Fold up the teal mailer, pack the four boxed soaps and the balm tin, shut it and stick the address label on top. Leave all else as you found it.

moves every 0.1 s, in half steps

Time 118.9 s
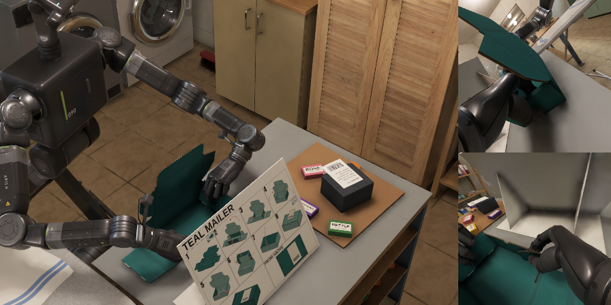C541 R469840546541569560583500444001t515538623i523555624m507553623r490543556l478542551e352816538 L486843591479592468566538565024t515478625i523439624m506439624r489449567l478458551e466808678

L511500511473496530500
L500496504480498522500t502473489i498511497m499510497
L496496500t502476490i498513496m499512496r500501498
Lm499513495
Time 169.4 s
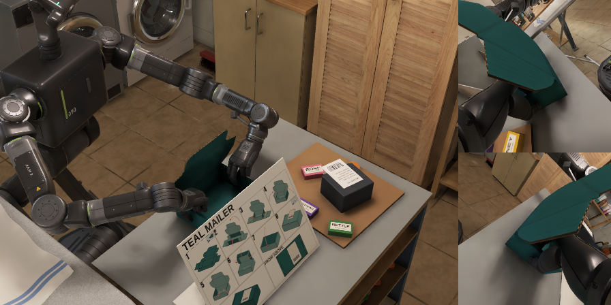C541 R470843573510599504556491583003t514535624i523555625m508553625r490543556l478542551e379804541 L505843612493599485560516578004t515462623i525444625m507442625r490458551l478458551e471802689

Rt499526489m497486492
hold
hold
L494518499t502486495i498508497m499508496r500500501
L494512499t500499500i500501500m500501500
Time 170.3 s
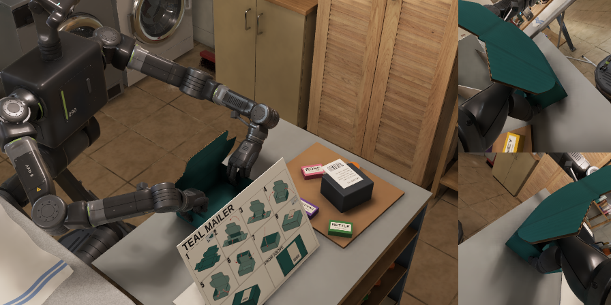C541 R470843573510599505555491583003t515535624i524555625m507553625r490543556l478542551e378804541 L504843612492599488561515578010t515466624i525442625m507440626r490458551l478458551e472801688

Lt500507500i500492500m500492500r500499505l501502502
Rt500526489m498485491 Lt501514500i499487500m500488500r499499508l501503503
Lt500515501i499487500m500488500r499500508l501502505
Lt500508501r500501505
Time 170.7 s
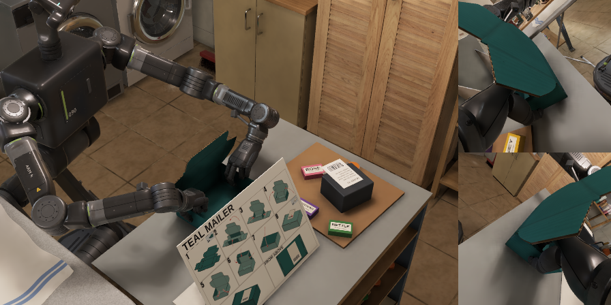C541 R470843573510599505555491583003t515535624i524555625m506553625r490543556l478542551e378804541 L504842612491599489561514578035t515479624i524429625m507428626r490458559l478461554e472801688

Lr501503504
Lr500502504l501500502
Lt500499500r500501503
Lr500500502l500500502
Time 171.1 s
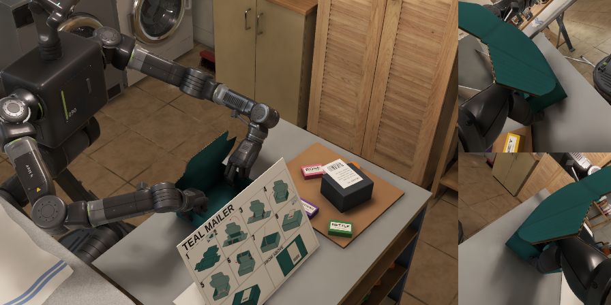C541 R470843573510599505555491583003t515535624i524555625m506553625r490543556l478542551e378804541 L504842612491599489561514578041t515481625i524426625m507425626r490461564l479461558e472801688

L500492500r500500502
L502460500r500499501l500500501
L506424499r500499501
L517400507
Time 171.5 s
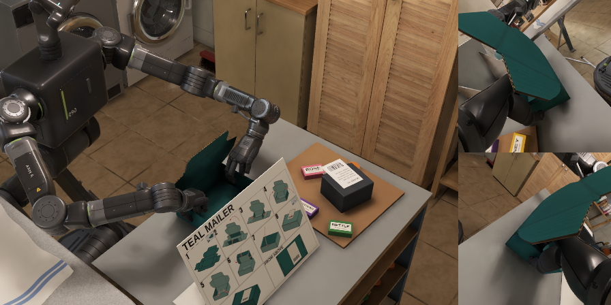C541 R470843573510599505555491583003t515535624i524555625m506553625r490543556l478542551e378804541 L505835612491599489561514578040t515481625i524426625m507425626r490460566l479461559e473798688

L529398514
R496506502 L553414532
R496502502500502502500 L568436548
R491502509500510502500 L572456568502492500500
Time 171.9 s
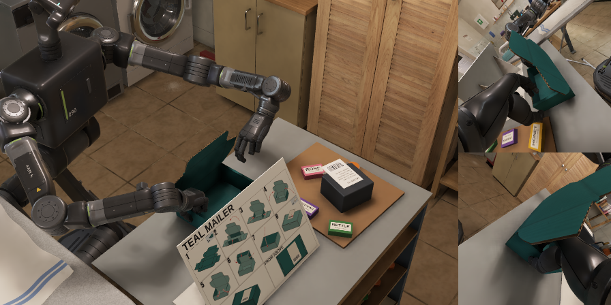C541 R470843573509599505556491583003t514535624i524555625m506553625r490543556l478542551e378804541 L514818618491599489561514578040t515481625i524425625m507425626r490460566l479461559e475785684

R483502516500518500500 L559468577502482502500
R479502518500520500500 L537480583504472502500
R481500518500518500500 L515488581506464503500e511532605
R485500515500516500500t502526490m499484490 L501496576506460503500
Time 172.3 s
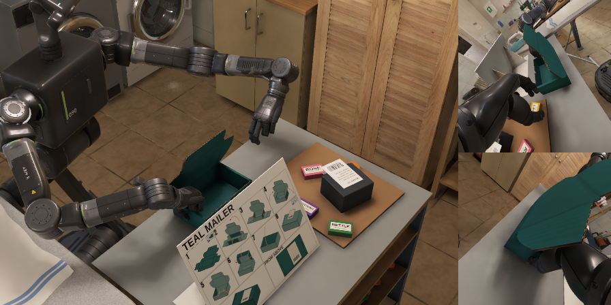C541 R467843575509599504565491575003t513535624i523554625m506554625r490543556l478542551e374805539 L523814633492599490546513588040t515481625i524425625m507425626r490460566l479461559e478784696

R485500515500518500500 L499496584506452505500
R483500516500522500500 L501494600509442507500
R485500513500518500500 L499492580506454505500
Rt504527489 L497494540502476504500
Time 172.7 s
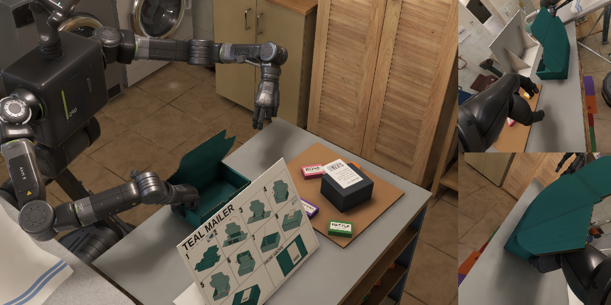C541 R464843578510600502574492567003t513535624i523553625m505554625r490543556l478542551e370806537 L523813651491599492514509599040t515481625i524425625m507425626r490460566l479461559e475790720

hold
hold
hold
hold
